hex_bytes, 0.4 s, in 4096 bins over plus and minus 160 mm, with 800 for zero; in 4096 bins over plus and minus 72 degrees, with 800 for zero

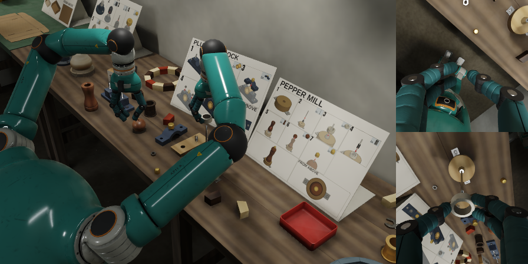R 25 697 1074, -6 99 16, -94 0 -35, 27, tips 0 -23 145, 12 21 147, -12 22 147. L -208 664 1027, 0 100 1, 97 0 -24, 14, tips 0 16 146, 12 -15 147, -12 -15 147. Base. Camera 930, 0 58 82, 100 1 0

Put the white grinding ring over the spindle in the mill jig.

8BC805B687FE70E800E62800800800800800800800800800800800800800800800E46800800800800800800800800800800800800
